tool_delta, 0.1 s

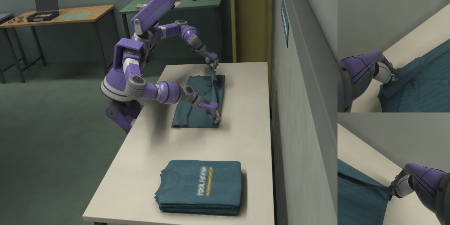R 129 1006 1632, 22 97 -5, 95 -22 -21, 0, tips 15 37 125, 21 50 126, 4 49 125, -13 47 122. L 170 933 2140, 1 100 0, -98 1 22, 0, tips 14 -40 125, 22 -50 126, 2 -50 126, -12 -47 122. Base. Camera 1858, -6 50 87, 99 13 0

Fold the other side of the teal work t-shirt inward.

R501494503499500500500t505539479i497475488m501489494r500500500 L500517518500500500500t507461479i496524487m504512494r500499500
